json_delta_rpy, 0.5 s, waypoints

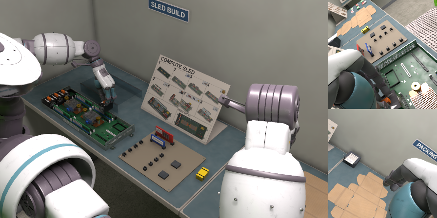R 429 -545 531, 0 0 -100, 100 0 0, 119, tips 21 -14 152, 30 130 154, 6 130 155. L 675 379 112, 0 3 -100, -1 100 3, 9, tips 21 -43 153, 34 -77 155, 9 -69 154. Base. Camera -206 -756 1133, 60 52 -60, 67 -75 2

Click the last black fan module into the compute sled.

{"right": {"position": {"x": 0.0, "y": -0.1, "z": -0.2}, "rotation": {"roll": -0.1, "pitch": 0.0, "yaw": 0.0}, "thumb": {"thumb_x": -0.1, "thumb_y": 0.1, "thumb_z": 0.0}, "index": {"index_x": 0.0, "index_y": -0.1, "index_z": 0.0}}, "left": {"position": {"x": -17.4, "y": 104.1, "z": 9.4}, "rotation": {"roll": -0.3, "pitch": 0.0, "yaw": 32.6}, "grip": 0.00, "thumb": {"thumb_x": 1.3, "thumb_y": -11.8, "thumb_z": -3.8}, "index": {"index_x": -1.2, "index_y": 7.8, "index_z": -2.3}, "middle": {"middle_x": -0.4, "middle_y": 5.5, "middle_z": -2.5}}, "base": {"forward": 0.1, "left": 0.0, "turn_left": 0.0}}
